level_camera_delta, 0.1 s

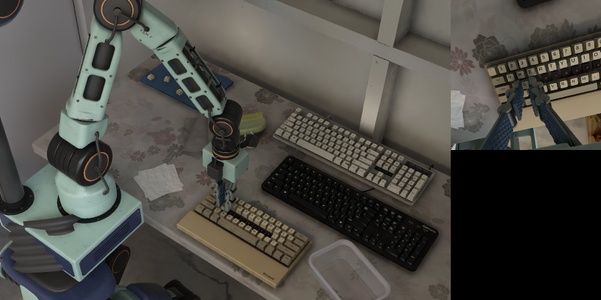R 3 1281 1089, -1 100 0, 80 1 -60, 12. Base. Camera 1332, 0 71 70, 100 0 0

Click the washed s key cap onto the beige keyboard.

R500503500500500500510 B500500500
